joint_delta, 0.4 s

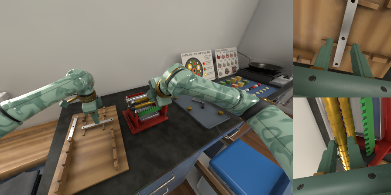R joints 87 40 -64 123 86 -107 4, 541 -120 1086, 68 19 -71, -69 -17 -71, 19. L joints 92 27 -76 81 126 -124 16, 562 152 984, 0 0 -100, 98 18 0, 32. Torso joints 296. Base. Head -12 34. Camera 170 -19 1349, 81 -18 -57, -21 -98 0

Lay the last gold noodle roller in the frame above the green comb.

R447512493517413542474481 L500500500501500500501500
